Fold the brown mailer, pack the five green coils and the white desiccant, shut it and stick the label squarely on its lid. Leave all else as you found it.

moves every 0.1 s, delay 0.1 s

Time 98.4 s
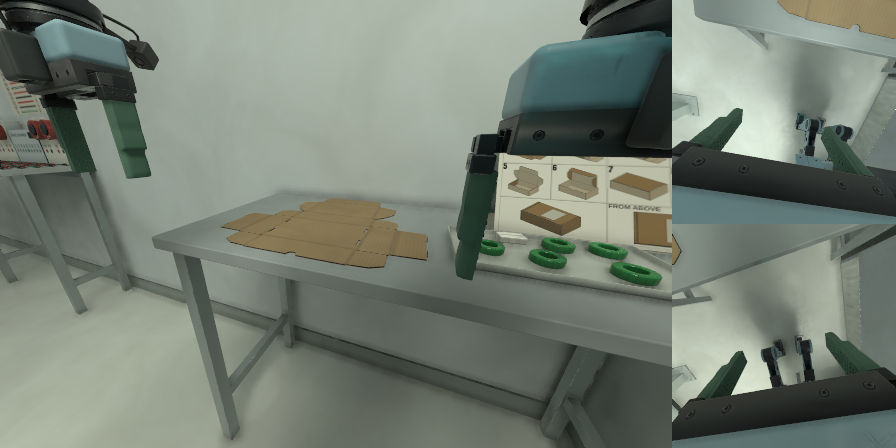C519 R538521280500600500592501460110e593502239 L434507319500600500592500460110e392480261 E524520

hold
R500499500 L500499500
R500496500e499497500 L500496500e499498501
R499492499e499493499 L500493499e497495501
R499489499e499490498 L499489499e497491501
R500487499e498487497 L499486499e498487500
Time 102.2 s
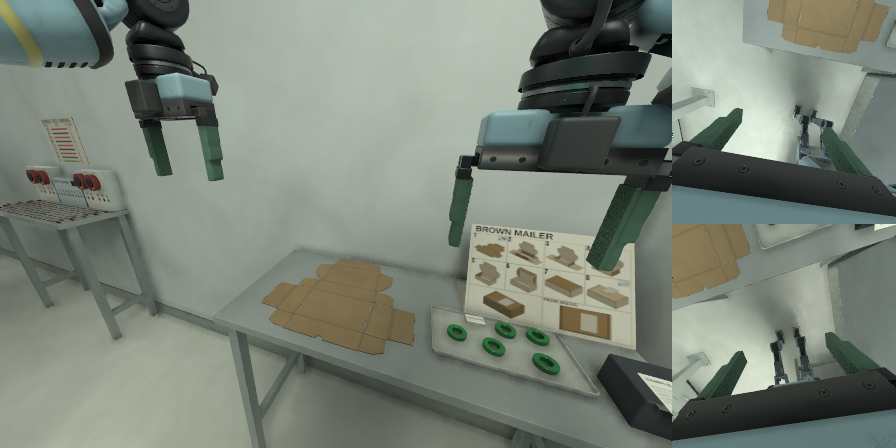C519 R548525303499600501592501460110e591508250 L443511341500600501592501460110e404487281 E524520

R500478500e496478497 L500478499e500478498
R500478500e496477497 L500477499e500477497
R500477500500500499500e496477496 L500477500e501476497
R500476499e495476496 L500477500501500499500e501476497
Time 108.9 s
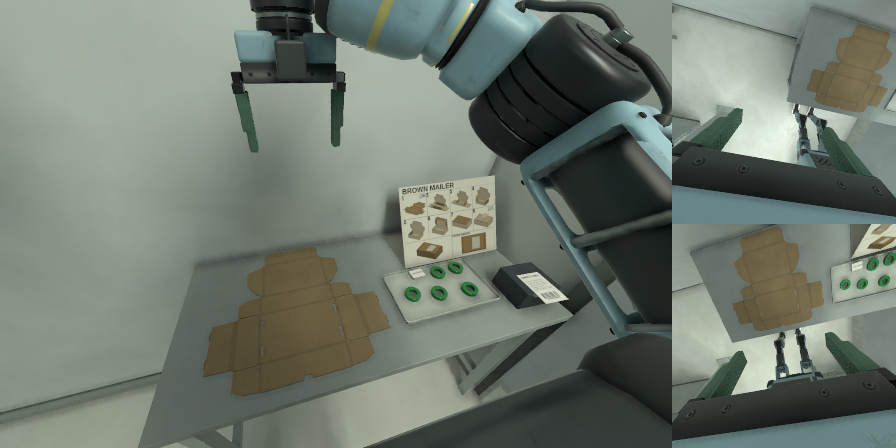C537 R485527336497600499597503524110e551508313 L381513301500600500597500526110e390486230 E485537

R487507492493505507500e505502501
R485507489492506508500e504505503
R482507487489507510500e505507504
R480508486487508511500e505508505
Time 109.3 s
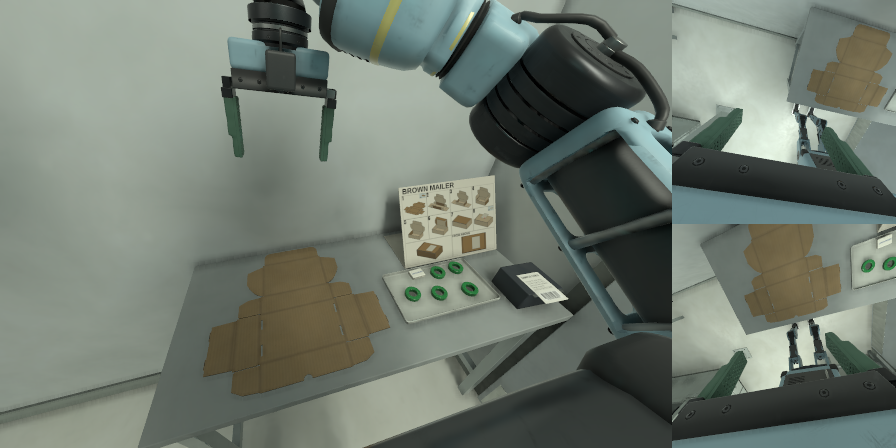C537 R480530332487599489597515517110e552509314 L381513301500600501597500526110e390486230 E485537

R478507483484510511500e505508505
R477503481482512511500e505508505
R477500480479514511500e506510506
R476497479476515511500e507511506
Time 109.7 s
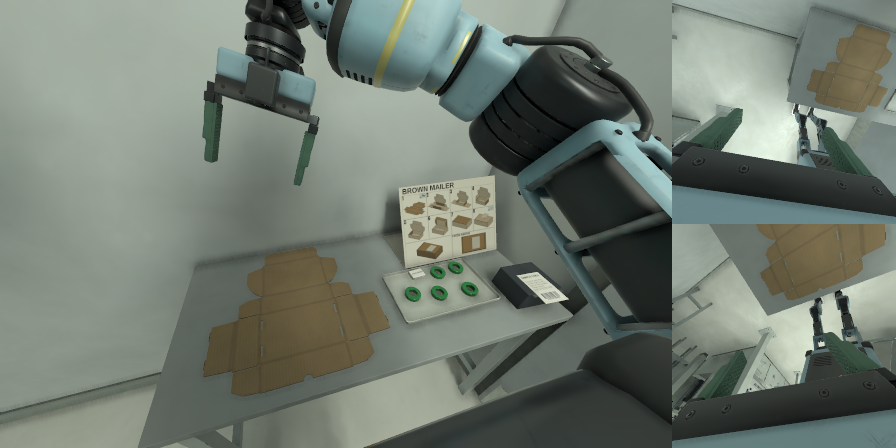C537 R471532325469590470595532497110e554513316 L381513301500600500597500526110e390486230 E485537

R475493480473517510500e507513506
R476489482469518509500e509511505
R477486485465520508500e510513506
R478482489462521506500e511514506
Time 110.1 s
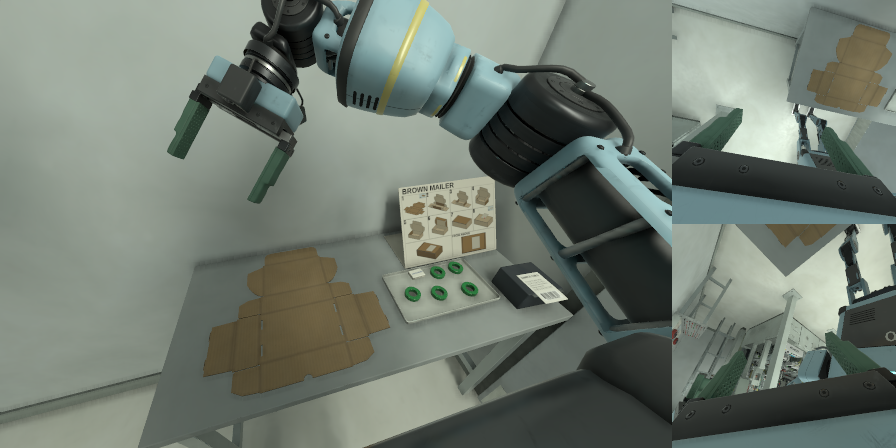C537 R460530316447568449584536460110e558517318 L381513301500600501597500526110e390486230 E485537

R479479495459521504500e510516506
R480479503456521501500e509517506
R483478511453521499500e510516505
R485482520450521498500e511518505
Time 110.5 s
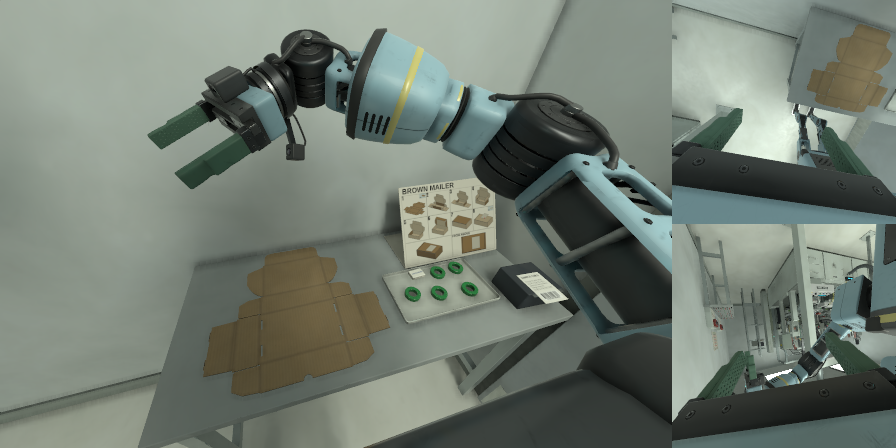C537 R451521314426529439564503423110e562523320 L381513301500600500597500526110e390486230 E485537

R487486528447521496500e512517504
R490494536445520494500e512517504
R493502542444519493500e512517503
R495514548442518492500e512518502
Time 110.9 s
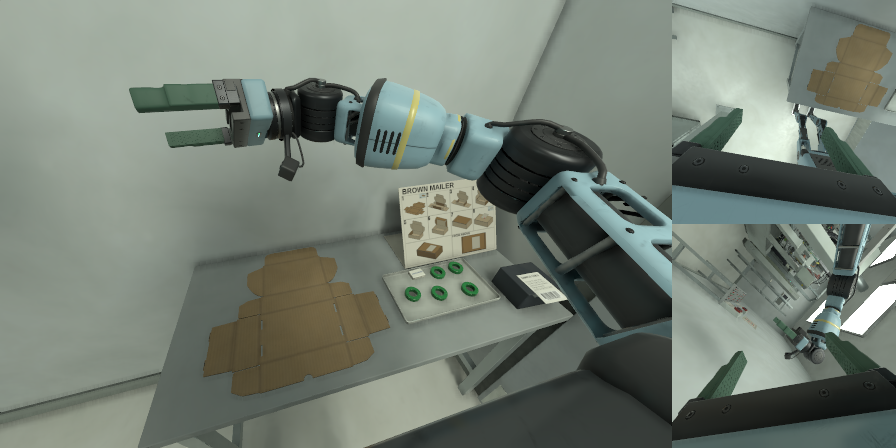C537 R445515325410493457538438431110e566530322 L381513301500600500597500526110e390486230 E485537

R499525549441518492500e512517502
R502538549440518491500
R506549546440517490500
R510559540441517490500
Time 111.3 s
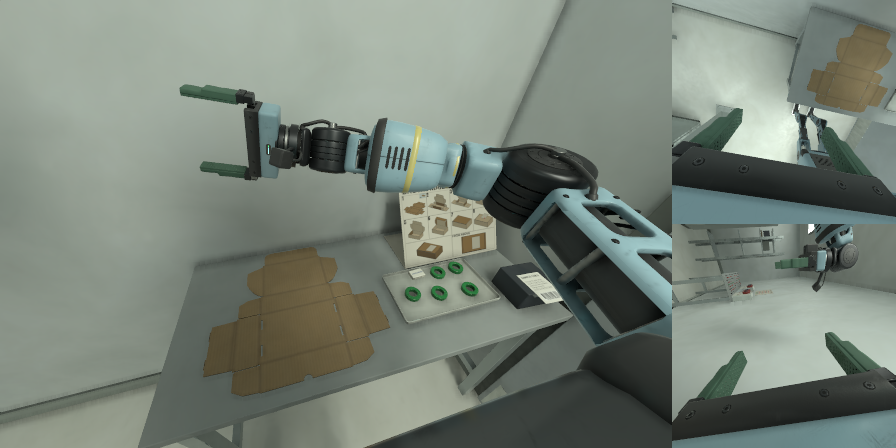C537 R445525346401484495516401501110e571538323 L381513301500600500597500526110e390486230 E485537

R514569532441517489500
R518576522442517489500
R522580513444518488500e511514498
R529584507447519485500e511511498
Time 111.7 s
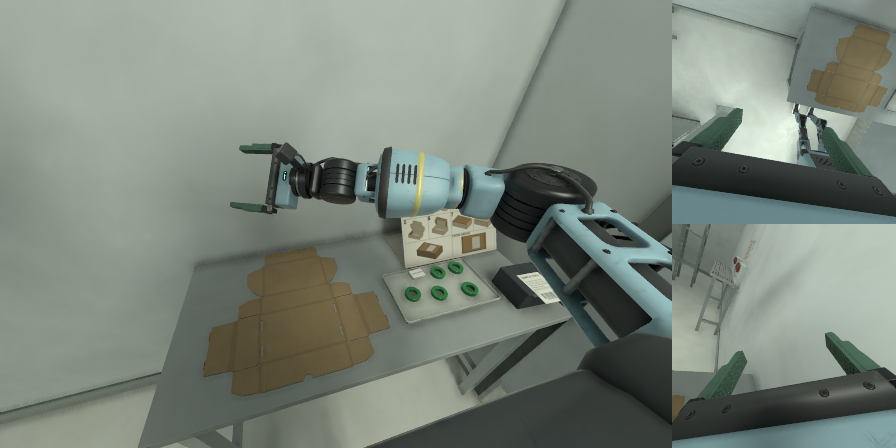C537 R450554360404510524513435575110e577545323 L381513301500600501597500526110e390486230 E485537

R538583505453521482500e512505498
R548581506460523480500e512501498
R555572506467524479500e511497497
R559564504471524479500e511495497
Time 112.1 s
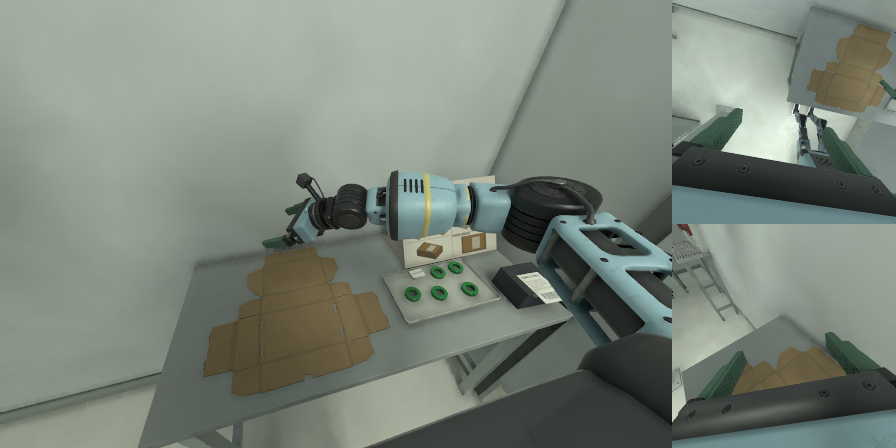C537 R466590363421553531533494594110e582548322 L381513301500600500597500526110e390486230 E485537

R561557499474524480500e510496498
R561551495477524481500e510497498
R559541492480523482500e509496497
R556534490482521483500e508497497
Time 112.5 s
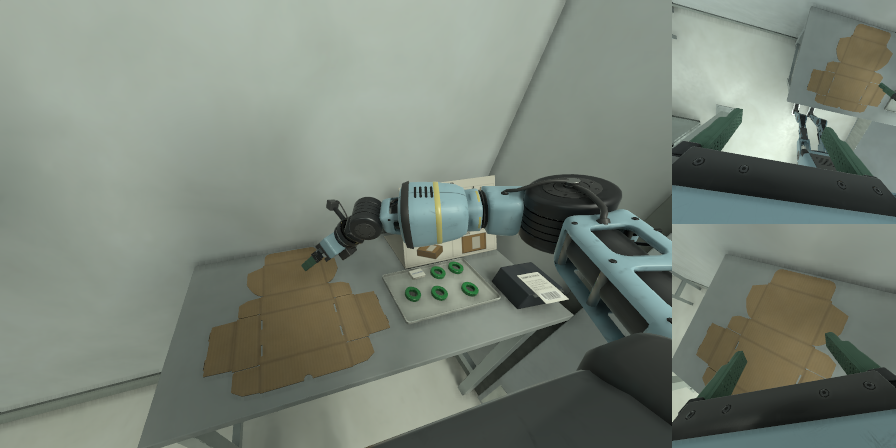C537 R492616363452584526566515574110e587547320 L381513301500600500597500526110e390485229 E485537

R552528488484519484500e506497498
R547523487486518485500e506498498
R541518487488516487500e505498498
R536514487490514489500e504498499
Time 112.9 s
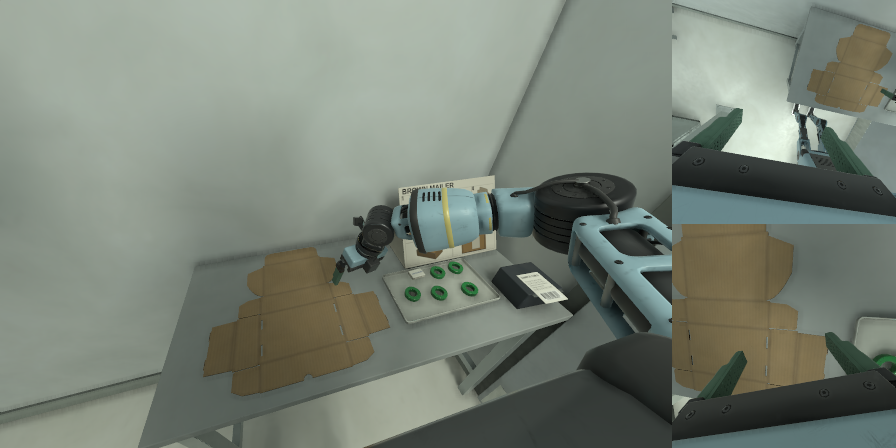C537 R515629358480597514587512547110e590546319 L381513301500600500597500526110e390486230 E485537

R531510489492512490500
R524507491493509492500
R518504493495507494500
R512504495497504495500
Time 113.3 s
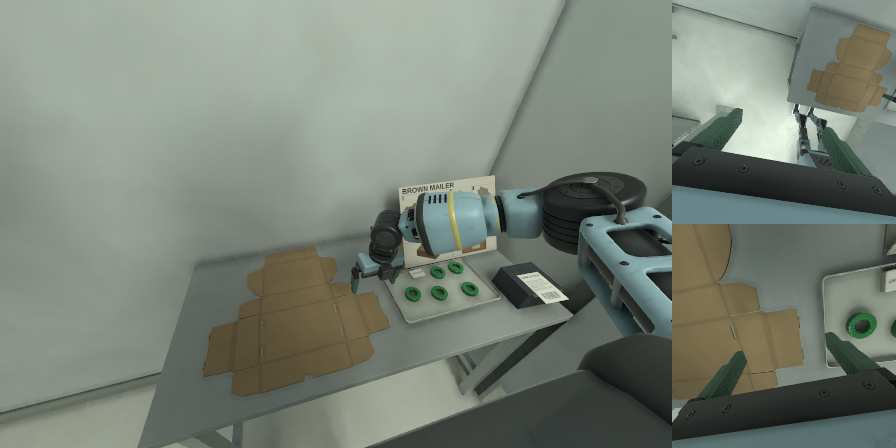C537 R529633353496600503595503530110e593545319 L381513301500600500597500526110e390485229 E485537

R506502497498502497500
hold
hold
hold
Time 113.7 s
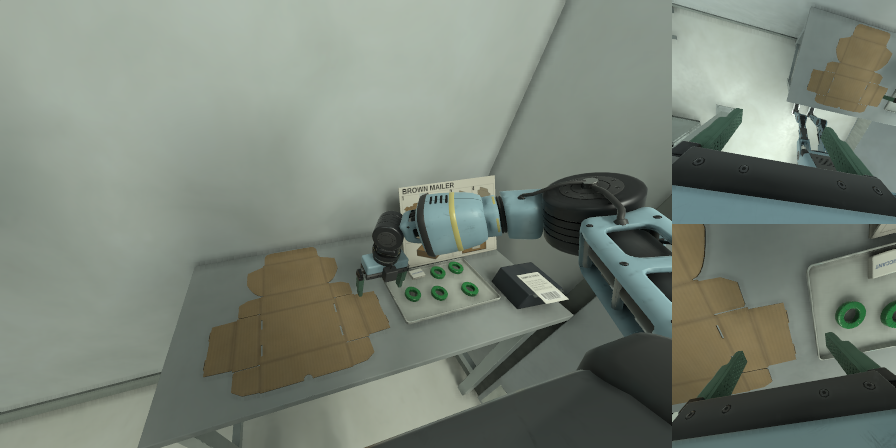C537 R532634351500600500597500525110e593545318 L381513301500600500597500526110e390485230 E485537

hold
L498500498
L495499496501499500500
L492498494502498500500
L490497491503497500500
L488497489503496501500
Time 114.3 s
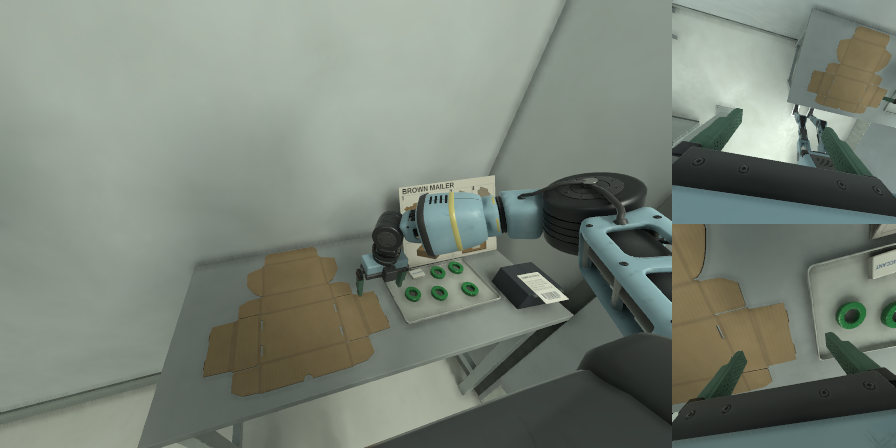C537 R532634351500600500597500525110e593545318 L379512299500600502596500527110e389486228 E485537

L485498486503496501500
L483499484504495500500
L481498482505495500500e491503476
L480499481505495500500e492504475
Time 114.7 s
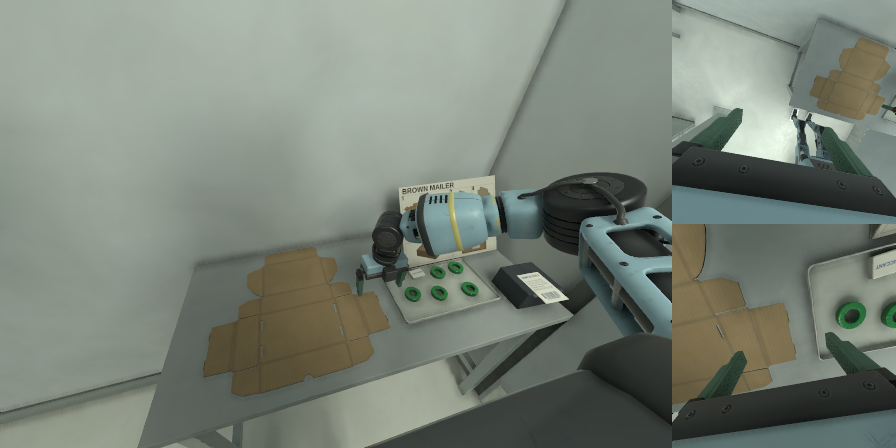C537 R532634351500600500597500525110e593545318 L373511294499600507594499533110e385487220 E485537

L479501480506494499500e490507473
L479505479506494499500
L479505478507495499500
L480508478507495498500
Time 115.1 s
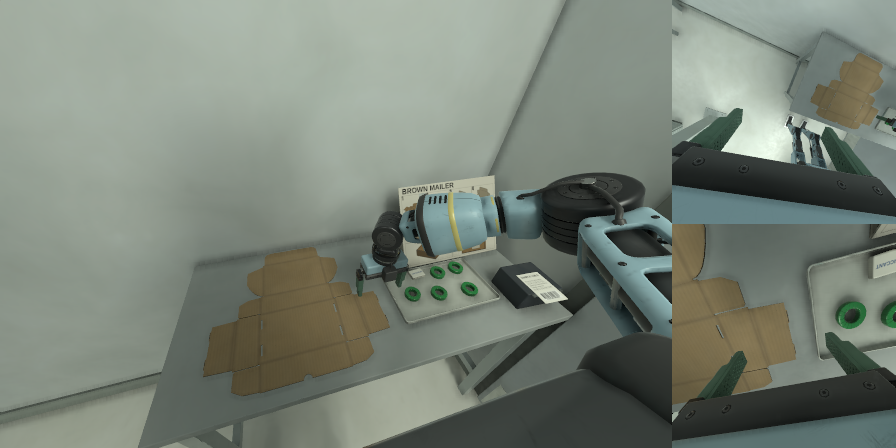C537 R532634351500600500597500525110e592546319 L364512285499599516591494541110e381490209 E485537

L481510480508495498500e487520471
L483513482508495498500e488522471
L486516484508496497500e487526474
L488517488509497496500e486530476
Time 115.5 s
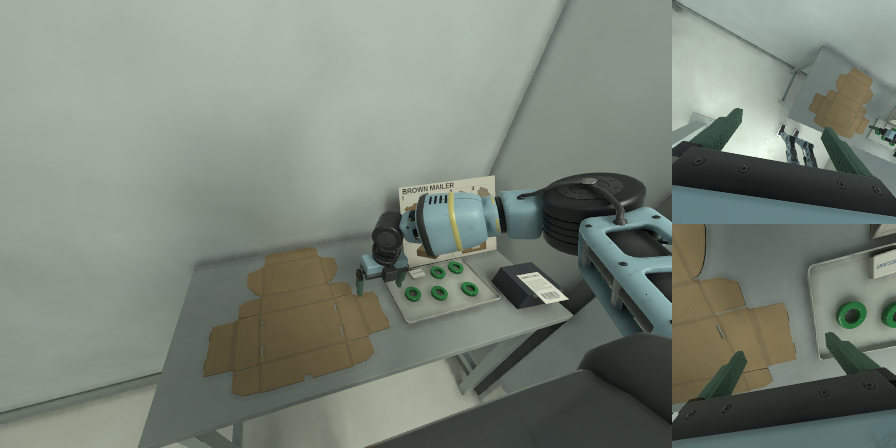C537 R532634351500600500597500525110e593546319 L355516276500596527588487546110e375499196 E485537

L491520492509498496500e485533480
L496522496509499496500e486535483
L500525502508499495500
L505527507508500494500
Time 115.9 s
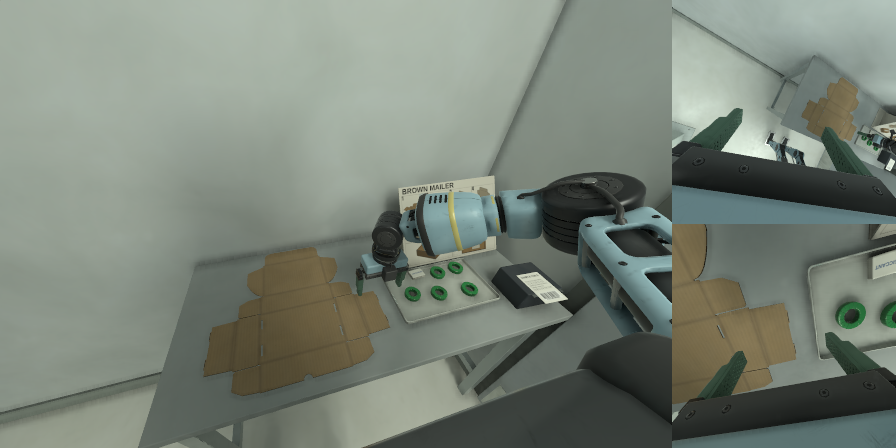C536 R532634352500600500597500525110e593546319 L352525273504591541585475546110e369514187 E485537

L510529512507501494500e487541499
R500500500 L517534517504501492500
L524538521501501491500e489539512
L532542524499501490500e489541520
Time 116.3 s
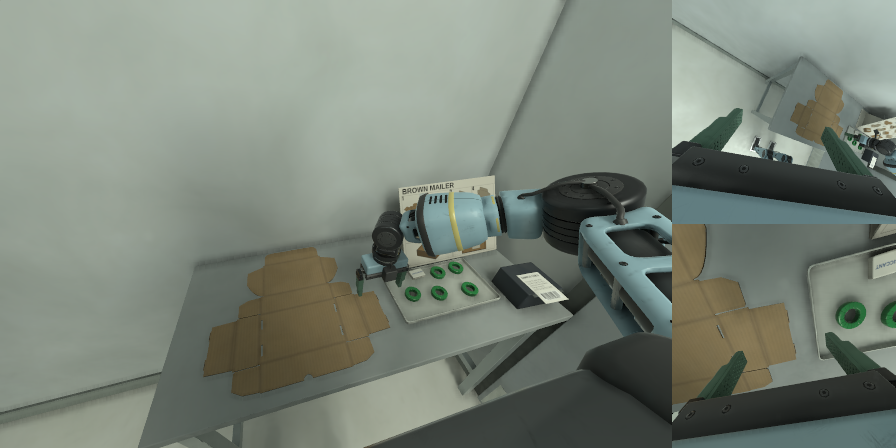C536 R532634351500600500597500525110e593546319 L356538278513586549582463543110e363531186 E485537

L539542525496502489500e491538524
L544540525494503490500e493530528
L548538523493504491500e496527530
R501502499500500500500 L552535521492505493500e497523532
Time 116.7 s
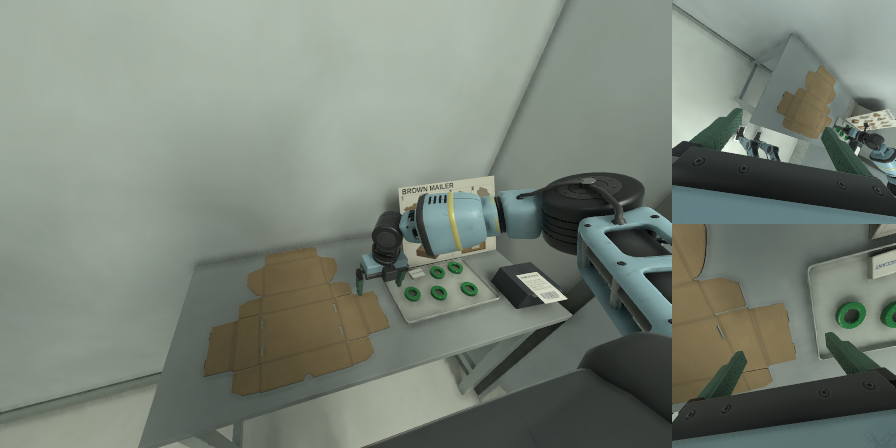C536 R532634352500600500597500525110e593545319 L372556288528585544577453543110e359547196 E485537

L554529518492505495500e499517533
L556527515492506497500e501514536
L557522511492506498500e503510536
L556520508492507500500e504506537
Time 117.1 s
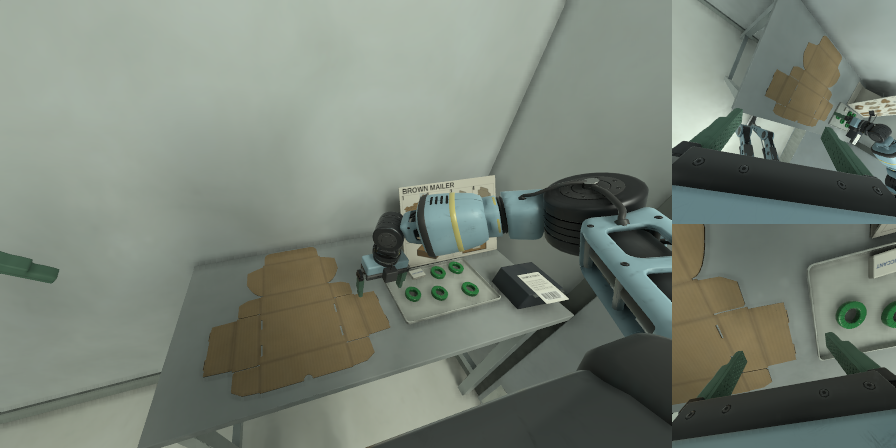C537 R532634351500600500597500525110e593545318 L395569296537587532576452543110e359555211 E485537

R500501499 L555519504493507501500e506502538
L552517501494507503500e507499536
L549514497494507505500e508495534
L545513494494507506500e509493534
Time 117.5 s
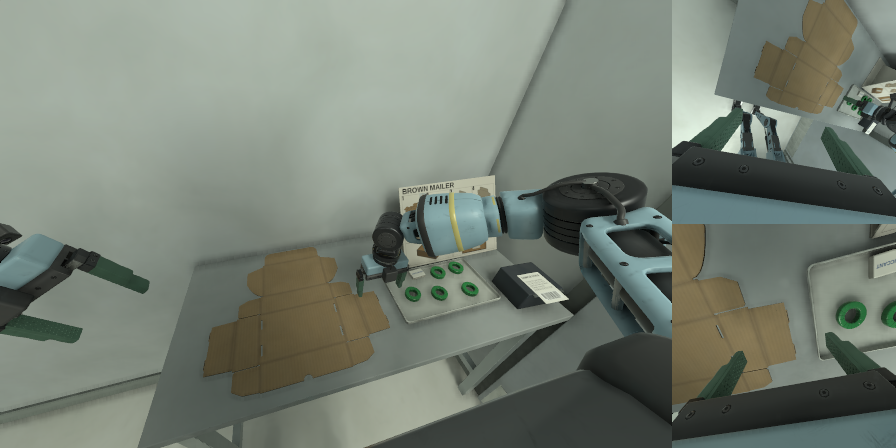C537 R532634351500600500597500525110e593545318 L418577299538591518581458540110e361556227 E485537

L540513492495506506500e510491531
L535513490496505507500e510490528
L530511488497505508500e511487526
L526512487497505508500e511487524
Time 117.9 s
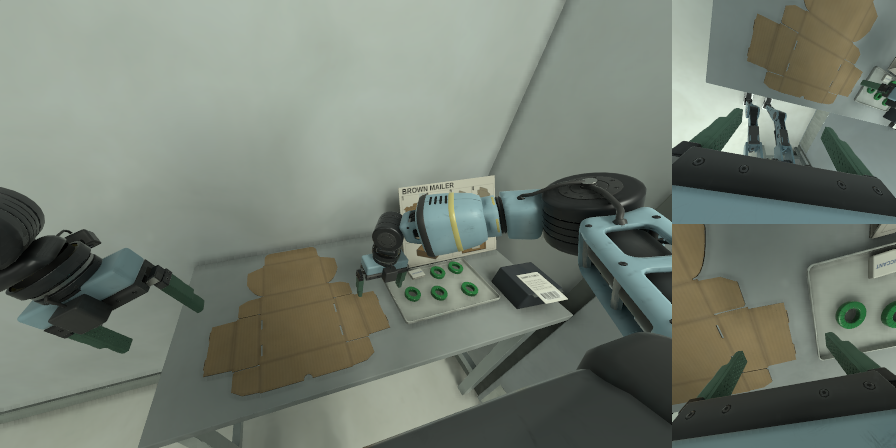C537 R532635351500600500597500525110e593546319 L436583296530595508588470535110e365552241 E485537

L522511487497505508500e511486522
L517510488498504508500e511486520
L513509488499503508500e510486517
L510509489499503508500e510487515
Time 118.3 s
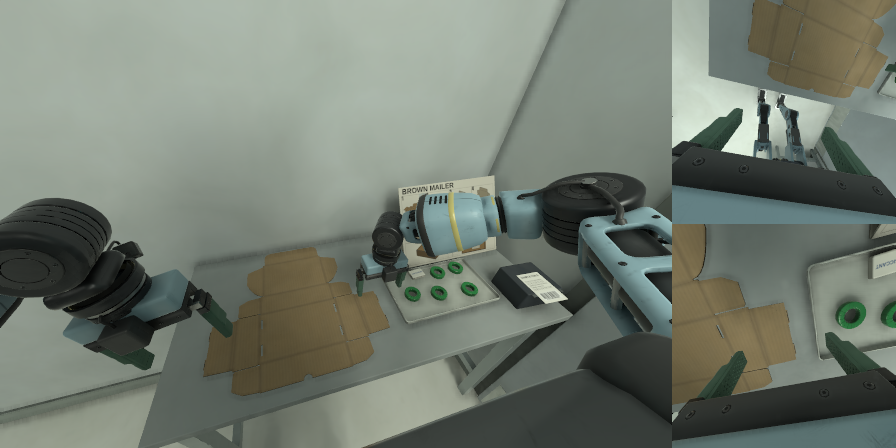C537 R532635351500600500597500525110e593546319 L446588290517598502594483530110e370546251 E485537

L508507489499503507500e510487513
L505507491499502506500e508489510
L503507492499501505500e508491509
L502504494500501505500e506491507
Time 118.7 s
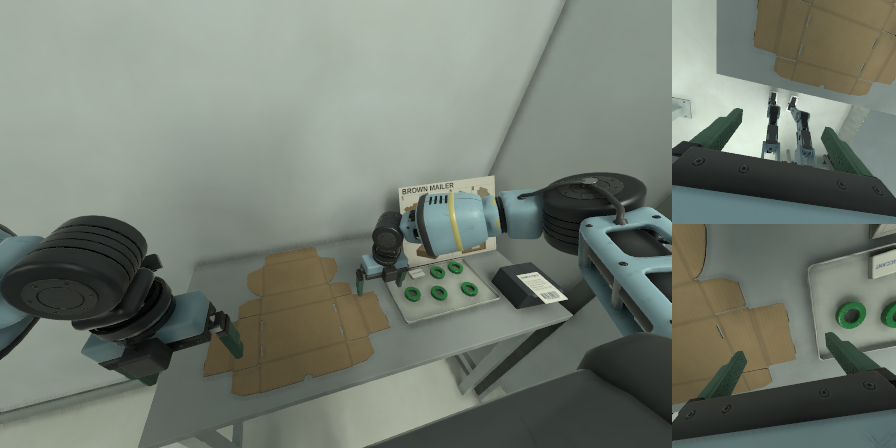C537 R532635351500600500597500525110e593546319 L449592286507600500596493527110e374541257 E485537

L501503495500501504500e506493506
L501502496500501503500e504495504
L501502497e502496502
Le501498501
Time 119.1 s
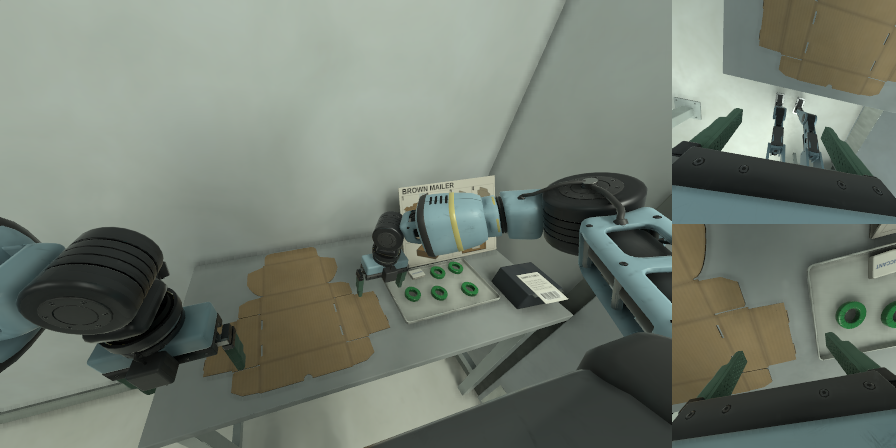C537 R532635351500600500597500525110e593546319 L450593284501600500597499526110e377538260 E485537

L500501500
hold
hold
R498501502500500500463 L501502502
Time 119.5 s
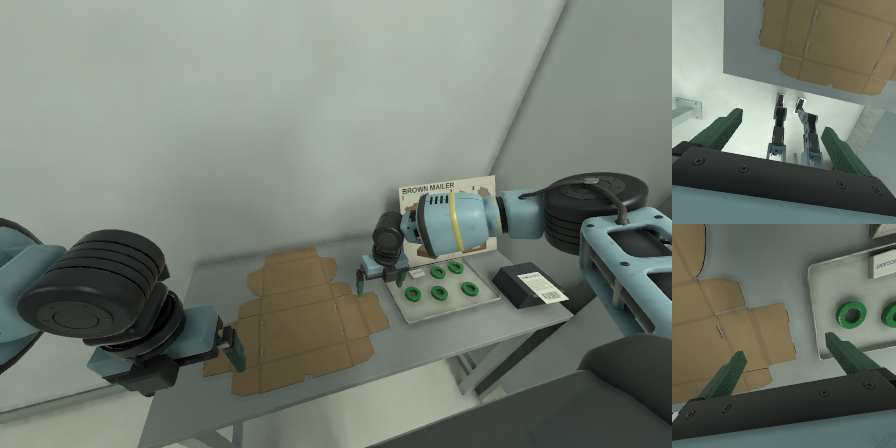C537 R532634351500600500597500525110e593545318 L450593283500600500597500525110e377537260 E485537

R488507513 L505514514
R477513526500500500460 L511527527
R472515532500500500460e460515510 L513535534
R473515532501500501460e459515508 L513536534500500500495
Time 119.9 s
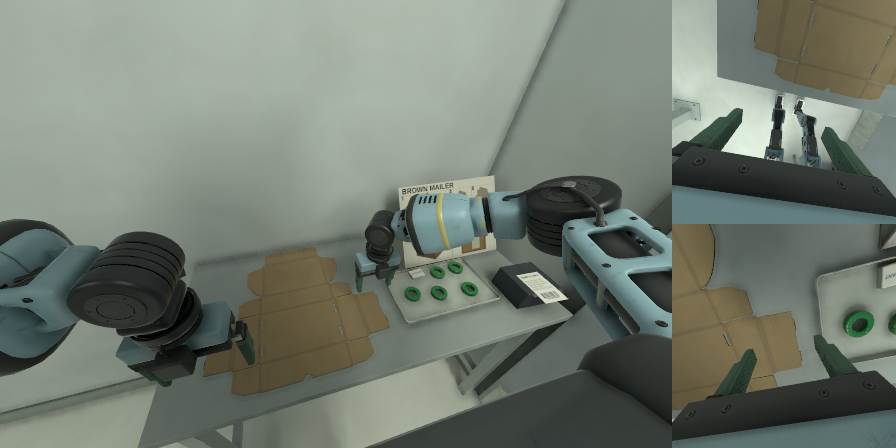C536 R527637357500600500597500525073e586549321 L453599289500600500597500525110e380541264 E485537

R479523525501500501460 L513535532
R487533515501500500460 L514536531501500500497
R494524507501500500470 L515535532
R498508503 L515534534
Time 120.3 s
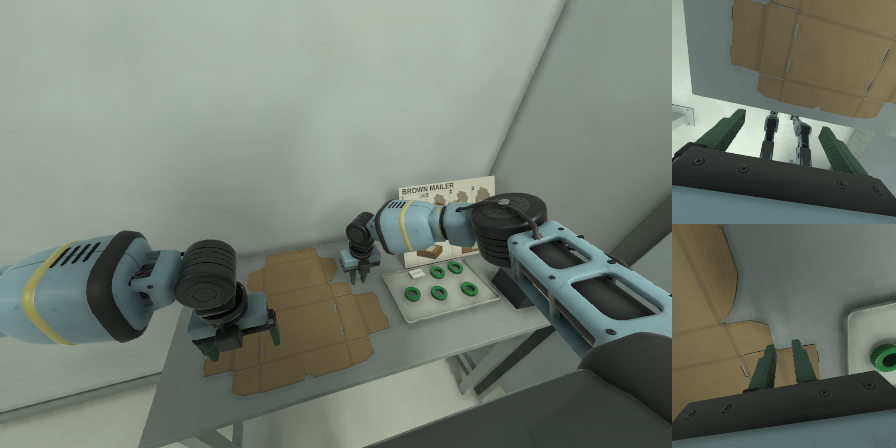C536 R518647367500600500597500525016e571558323 L458615303500600499597500525102e389550273 E485537

L514533535
L514533535e528517516
R500501500 L514534534e530517515
L513536531500500500497e530520512
